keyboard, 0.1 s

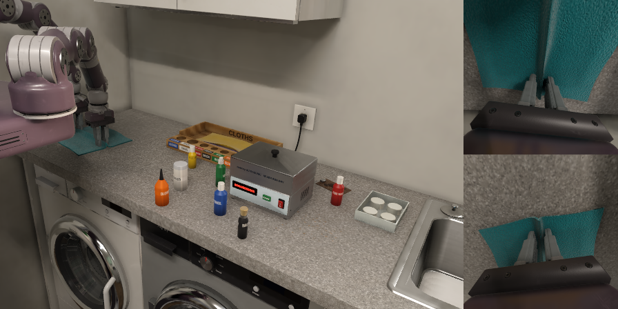R -471 563 1364, -1 100 -1, -67 -1 -74, 19. L -613 563 1490, 0 100 0, -68 0 -74, 21. Base. Camera 579, 2 40 92, 100 -5 0

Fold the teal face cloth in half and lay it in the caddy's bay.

R> x5 L> x7
